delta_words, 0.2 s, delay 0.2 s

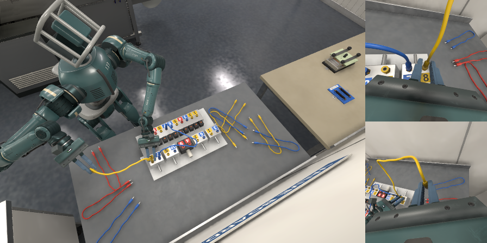R -344 729 201, 64 57 -51, -63 1 -78, 11. L -152 981 327, 15 56 -81, -98 -1 -19, 19. Base. Camera 1955, 1 87 50, 100 -1 0

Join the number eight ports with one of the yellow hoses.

R right 1 away 1 close 11 L left 4 up 27 away 21 tipaway 2 open 4 B500500500
